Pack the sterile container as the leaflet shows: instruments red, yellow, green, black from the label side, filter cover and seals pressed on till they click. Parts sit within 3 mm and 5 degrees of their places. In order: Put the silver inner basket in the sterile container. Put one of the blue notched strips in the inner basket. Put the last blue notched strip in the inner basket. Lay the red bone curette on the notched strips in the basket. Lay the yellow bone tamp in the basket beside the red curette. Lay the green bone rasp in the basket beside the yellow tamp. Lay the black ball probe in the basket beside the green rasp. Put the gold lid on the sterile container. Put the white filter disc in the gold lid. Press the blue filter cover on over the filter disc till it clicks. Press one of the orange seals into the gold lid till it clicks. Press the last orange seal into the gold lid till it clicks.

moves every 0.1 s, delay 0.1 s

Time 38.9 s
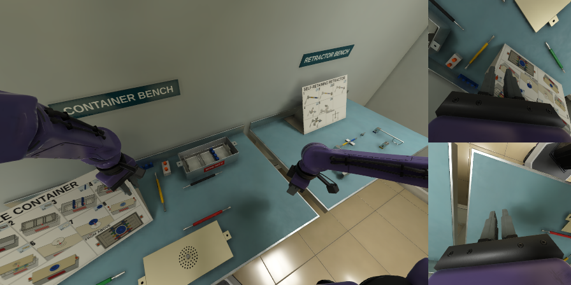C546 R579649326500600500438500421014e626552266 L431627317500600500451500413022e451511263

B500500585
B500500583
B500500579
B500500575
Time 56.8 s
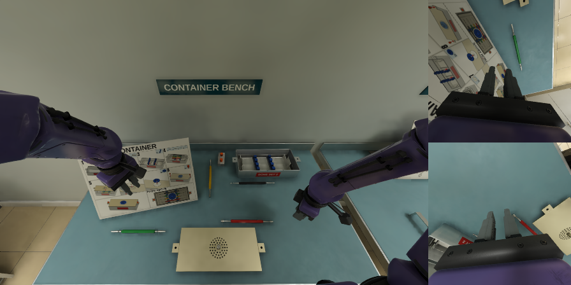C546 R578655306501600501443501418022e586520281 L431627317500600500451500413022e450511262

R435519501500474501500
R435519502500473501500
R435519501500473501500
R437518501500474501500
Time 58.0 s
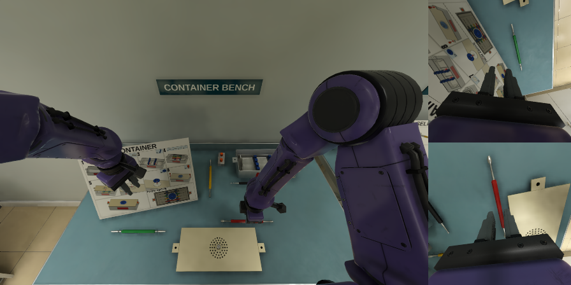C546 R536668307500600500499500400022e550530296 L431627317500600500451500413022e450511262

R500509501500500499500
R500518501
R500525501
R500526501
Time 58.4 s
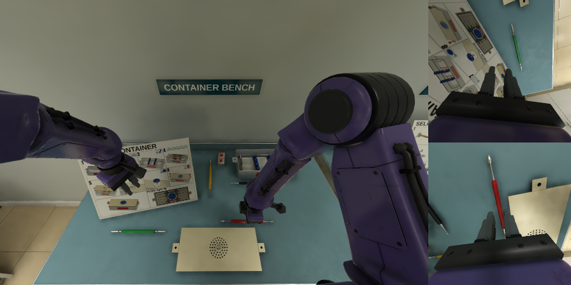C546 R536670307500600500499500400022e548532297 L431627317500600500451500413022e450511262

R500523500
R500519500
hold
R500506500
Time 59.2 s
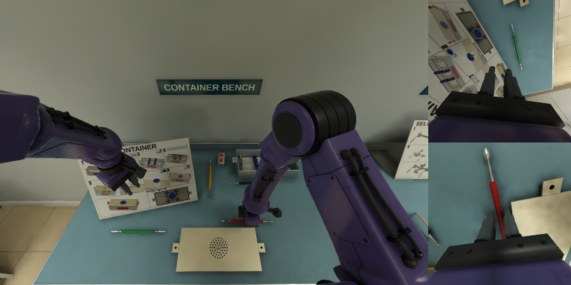C546 R536679307500600500499500400022e539540300 L431627317500600500451500413022e450511262

hold
hold
hold
R500498500
R502487504
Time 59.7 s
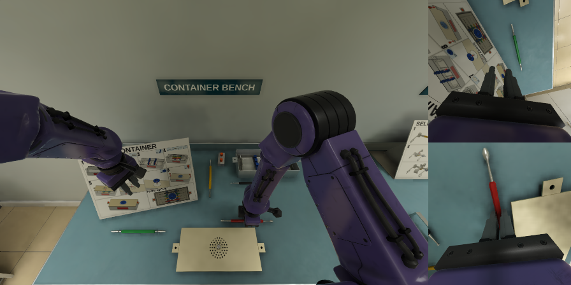C546 R536679307501600500499500400010e539540300 L431627317500600500451500413022e450511262

R506475509
R513466522e569476500
R519462534500499500500e587481499
R525465546e592491498
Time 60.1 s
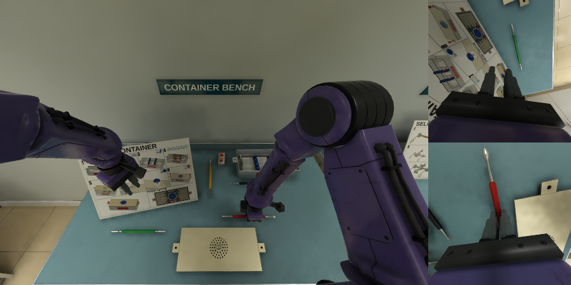C546 R538672311501600500499500400010e549535300 L431627317500600500451500413022e451511262

R530470553e582501496
R532476557e568509496
R532480558500499500500e554514496
R532483559
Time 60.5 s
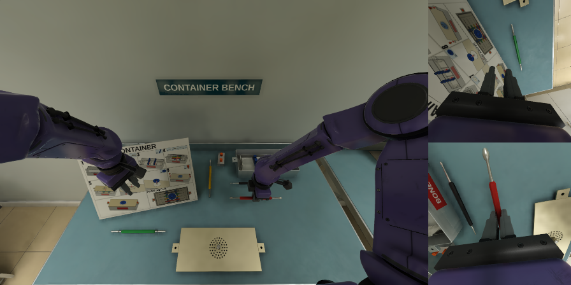C546 R547662327500600500500500400010e575534299 L431627317500600500451500413022e450511262

R533485559
R534486560
R534488560500499500500
R533491559
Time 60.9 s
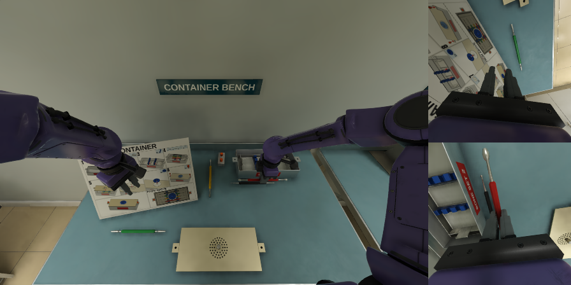C546 R557657346500600500501500400010e588540299 L431627317500600500451500413022e450511262

R531495556
R525501547
R519507535
R512508521
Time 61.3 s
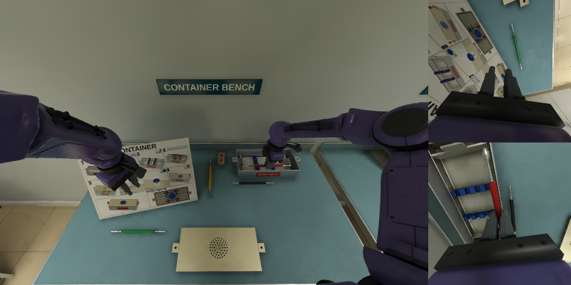C546 R567656363500600499502499400010e591548301 L431627317500600500451500413022e450511262

hold
hold
hold
hold
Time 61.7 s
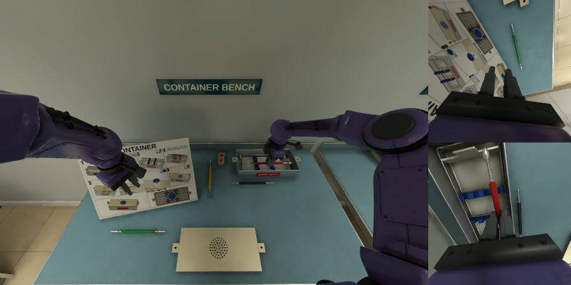C546 R569658367500600500501500400010e590553303 L431627317500600500451500413022e450511262

hold
R500513500
R500527499
R500536499
R500537499
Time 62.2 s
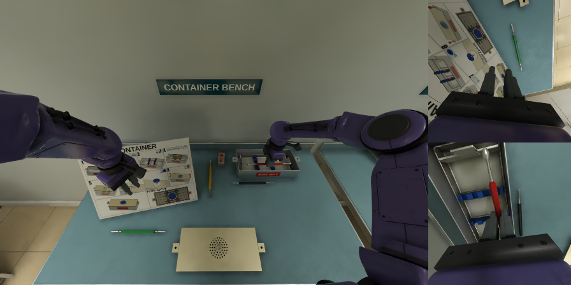C546 R569661367500600500501500400010e590554304 L431627317500600500451500413022e450511262

R500532500
R500526500501500500500
R500516500
R500508500
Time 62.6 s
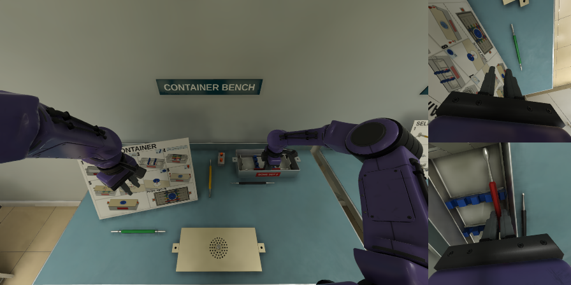C546 R569672367500600499501499400010e588561307 L431627317500600500451500413022e450511262

hold
hold
hold
R500500499500500500510
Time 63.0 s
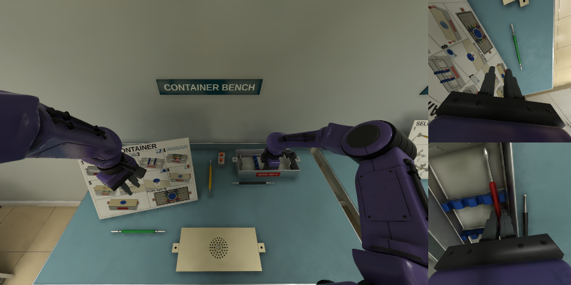C546 R569674367500600500501500400010e588562307 L431627317500600500451500413022e450511262

R500500500500500500504
hold
hold
hold
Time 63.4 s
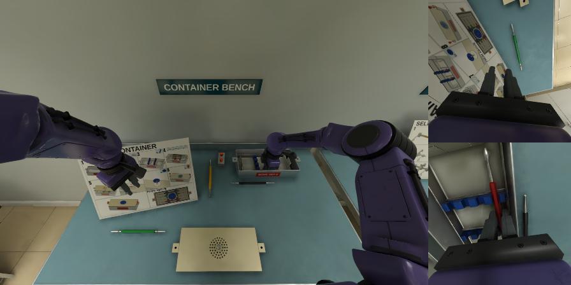C546 R569674367500600500501500400014e587562307 L431627317500600500451500413022e450511262

hold
R500491500e505497498
R500477499
R500459500
R499445500
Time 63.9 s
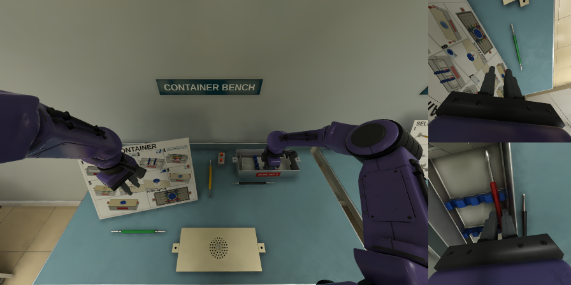C546 R569670367500600500501500400014e589561307 L431627317500600500451500413022e450511262

R497442498500502500500
R492449496499505500500
R484461492499511500500
R474474488499517500500
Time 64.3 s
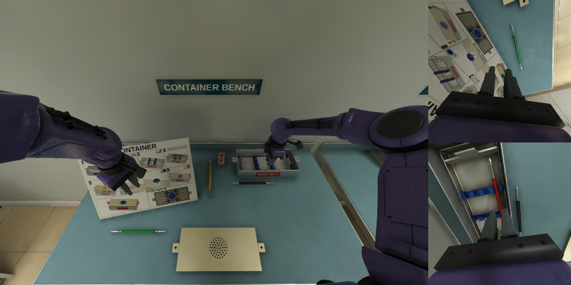C546 R568653366500600501498501400014e591550303 L431627317500600500451500413022e450511262

R466484485500522500500
R462491483500524500500
R460495482500526500500
R459498483500526500500
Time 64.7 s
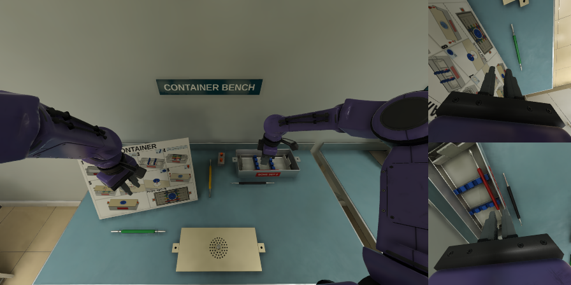C546 R557648362500600501476501403014e586542301 L431627317500600500451500413022e450511262

R459501484499526500500e469489502
R459504487499526500500e468493503
R459506489500526500500e467496504
R458509492500527501500e464499505
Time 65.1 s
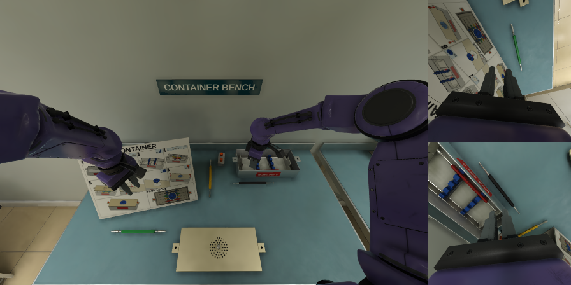C546 R544648357501600500449500414014e575538301 L431627317500600500451500413022e450511262

R458510494500527501500e462502505
R457512497500527501500e461506505
R457514499500526500500e461510505
R457515501500526500500
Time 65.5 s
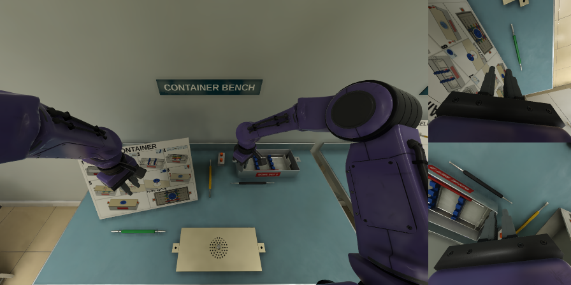C546 R531651356500600500426500432014e564538303 L431627317500600500451500413022e450511262

R457517502500526500500
R457518504500527501500
R457519506500526501500
R457520507500526501500
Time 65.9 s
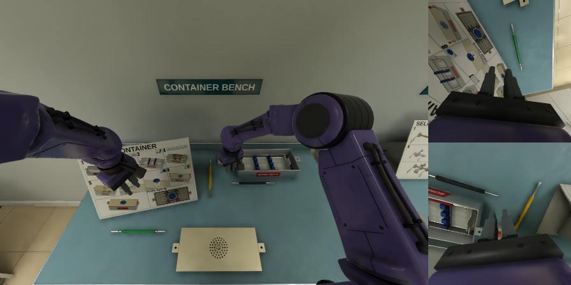C546 R518657356500600500410500456014e551543305 L431627317500600500451500413022e450511262

R457521509501526500500
R457522509501526500500
R460520509501524500500e474534502
R466517507500520501500e484532504
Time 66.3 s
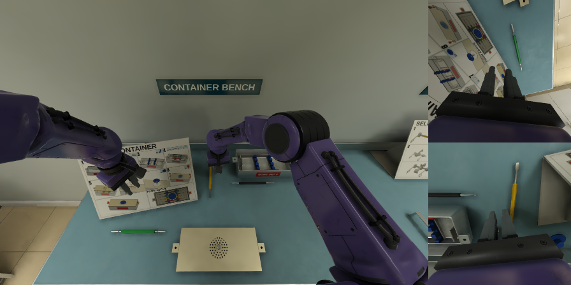C546 R504664359500600500401500484014e539552306 L431627317500600500451500413022e450511262

R476512506500515501500e492525504
R486508503e496515502
R494504502501504500500e499507501
R498501500
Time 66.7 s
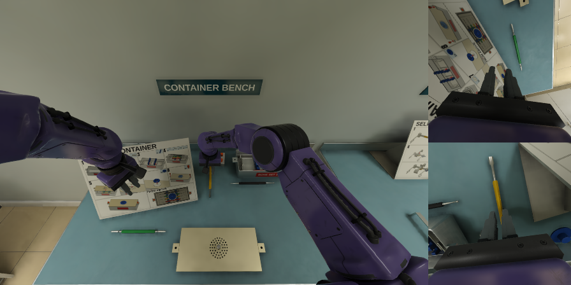C546 R497668361500600499400500500014e535561306 L431627317500600500451500413022e450511262

hold
hold
hold
R501509501500500500510
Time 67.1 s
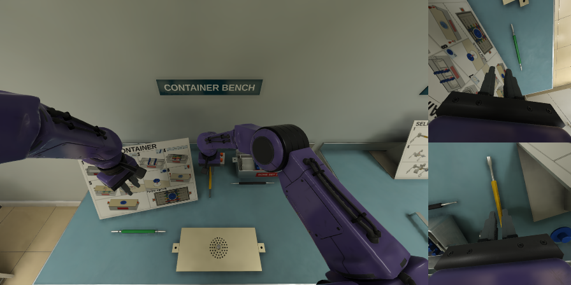C546 R496668361500600500400500500014e535562307 L431627317500600500451500413022e450511262

R502518501500501500500
R502525501
R501526500e503525506
R501523500
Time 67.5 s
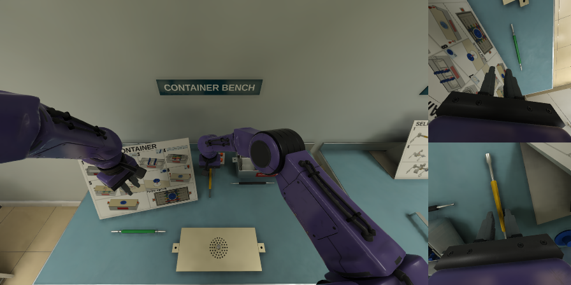C546 R497673361500600500400500501024e535565307 L431627317500600500451500413022e450511262

R501519500
R500512500
hold
hold
